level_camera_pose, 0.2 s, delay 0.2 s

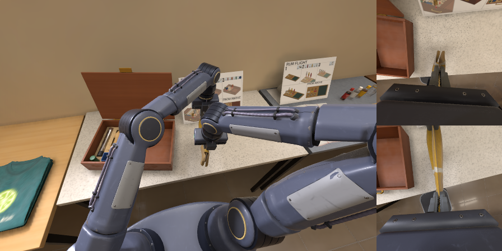R 77 516 324, 0 98 22, 100 -1 3, 4. L 71 516 485, -1 100 -1, 100 1 3, 3. Base. Head -14 50. Camera 766, 0 77 64, 100 0 0
R519629331500598522600499503004 L518629371499600499600501503003 B500500500 E500500

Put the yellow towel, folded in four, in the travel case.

R519629331500598522600500503000 L518629371499600499600501503005 B509534481
